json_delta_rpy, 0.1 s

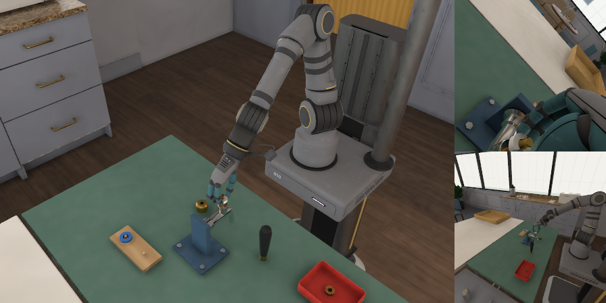R 444 -8 147, 0 0 -100, 100 -3 0, 16, tips 13 24 104, 20 52 105, 5 52 105. Base. Camera 943 516 899, -54 -55 -64, -72 70 0

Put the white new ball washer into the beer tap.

{"arm": {"position": {"x": 0.4, "y": -0.7, "z": -2.3}, "grip": 0.01}}
